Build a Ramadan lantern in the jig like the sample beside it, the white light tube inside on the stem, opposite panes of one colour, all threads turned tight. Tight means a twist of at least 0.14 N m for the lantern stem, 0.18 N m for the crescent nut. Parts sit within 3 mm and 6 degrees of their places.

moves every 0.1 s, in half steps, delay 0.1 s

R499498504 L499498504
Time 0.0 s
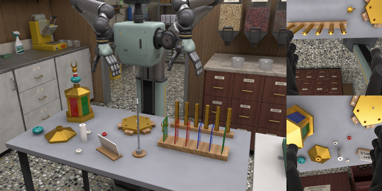C521 R446589568500600500587500452126t500425645i523574647m500574647r477574647e406502632 L546580539501600500413500549126t500576645i523426647m500426647r477426647e589497600

R499496504 L499494504
R499486504e503490496 L499486504e497488495
R499474504e503476496 L499474504e499474496
R497464504e501464496 L499462504e499462496
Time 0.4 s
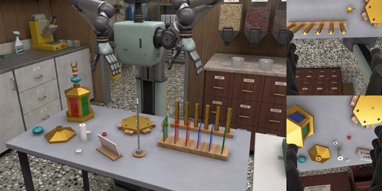C521 R446587568500600501587500452126t500425645i523574647m500574647r477574647e406501632 L546578539501600500413500549126t500576645i523426647m500426647r477426647e589496600

R497454504e502458498 L499452504e496456497
R499446504e506454501 L499444504e492452499
R499446504e506456499 L500446502e492454499
R499454504e505460497 L498454502e494458497
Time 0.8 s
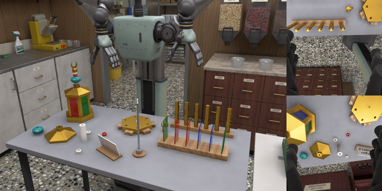C521 R446576568500600501587500452126t500425645i523574647m500574647r477574647e406492633 L546567539501600500413500549126t500576645i523426647m500426647r477426647e589487600

R500462502e503464496 L497462504e497462495
R500460502e503462496 L499460504e499460496
R499458504e503460496 L499456504e499458496
R499456504e502458498 L499454504e497456495
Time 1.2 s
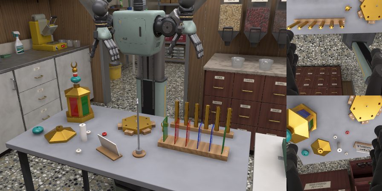C521 R446568568500600501587500452126t500425645i523574647m500574647r477574647e406483633 L546559539501600500413500549126t500576645i523426647m500426647r477426647e589478600

R499456504e502460498 L499456504e497458495
R499458504e503460496 L499458504e497460495
R499460504e503462496 L499460504e499460496
R497458504e503462496 L499458504e497458495
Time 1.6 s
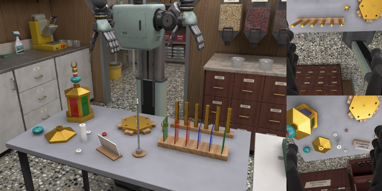C521 R446558568500600501587500452126t500425645i523574647m500574647r477574647e406474633 L546549539501600500413500549126t500576645i523426647m500426647r477426647e589469600

R497456504e503460496 L499456504e496458497
R499458504e503460496 L497456504e497458495
R499460504e503462496 L497458504e499460494
R499466504e501464494 L499466504e499462492
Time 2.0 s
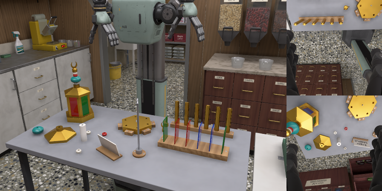C521 R446549568500600501587500452126t500425645i523574647m500574647r477574647e406465633 L546540539501600500413500549126t500576645i523426647m500426647r477426647e589460601

R499476504e501472494 L499476504e501470492
L499488504
hold
hold
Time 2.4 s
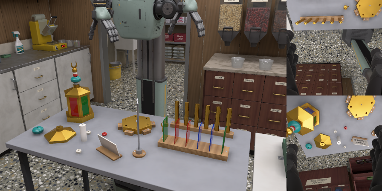C521 R446546568500600501587500452126t500425645i523574647m500574647r477574647e406459632 L546537539501600500413500549126t500576645i523426647m500426647r477426647e589454600

hold
R499496504
hold
B503502507
B508506520
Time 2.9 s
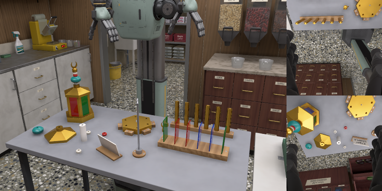C521 R446546568500600501588500452126t500425645i523574647m500574647r477574647e406459632 L546536539501600500413500549126t500576645i523426647m500426647r477426647e589454600

B515511536
B520516550
B524520561
B527523567
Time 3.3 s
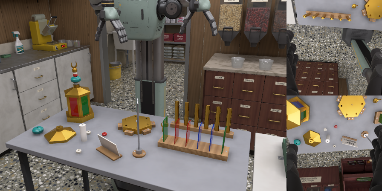C521 R461545555500600500593500463126t500425645i523574647m500574647r477574647e412459616 L563536538501600500407501538126t500576645i523426647m500426647r477426647e598454602

B528523569
B526521566
B522519559
B518515548
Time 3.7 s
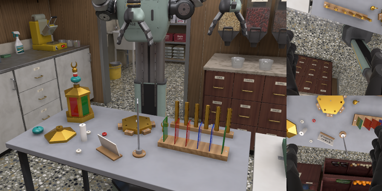C521 R492546535499600501598501482126t500425645i523574647m500574647r477574647e430459586 L596537539500600501402500518126t500576645i523426647m500426647r477426647e615454611

B513511534
B507505518
hold
hold
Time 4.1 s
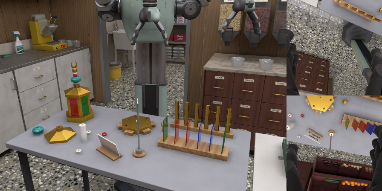C521 R506546530499600501600501491126t500425645i523574647m500574647r477574647e441459572 L608537543500600501400500510126t500576645i523426647m500426647r477426647e623454617

hold
hold
hold
hold
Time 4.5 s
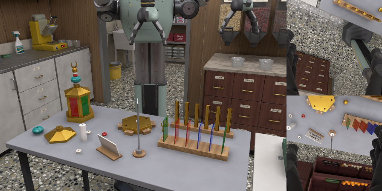C521 R504545530500600500600500491126t500425645i523574647m500574647r477574647e441459572 L607536543501600500401501510126t500576645i523426647m500426647r477426647e623454616

hold
hold
hold
R495498505 L495496505
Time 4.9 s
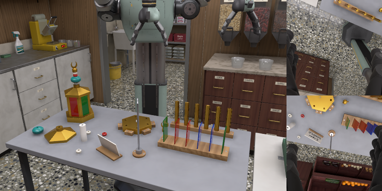C521 R505546530500600501600501491126t500425645i523574647m500574647r477574647e442459572 L608537543500600501400500510126t500576645i523426647m500426647r477426647e623454616

Li500495498r500495498
Li500485492r500485492
Li500481490r500481490
Li500478486r500478486
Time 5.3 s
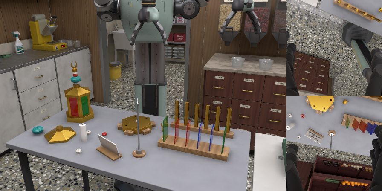C521 R505546530500600501600500491126t500425645i523574647m500574647r477574647e442459572 L607537543500600500400500510126t500576645i523417642m500426647r477417642e623454616

Li500485489r500485489
Li500491493r500491493
hold
hold
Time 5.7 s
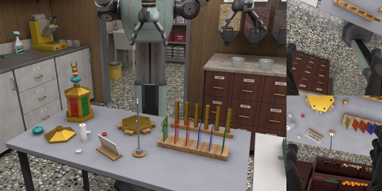C521 R505546530500600501600500491126t500425645i523574647m500574647r477574647e442459572 L607537543500600501400500510126t500576645i523398630m500426647r477398630e623454616

hold
Ri500506498r500506498
Ri500516492r500516492
Ri500516492r500516492
Ri500522486r500522486
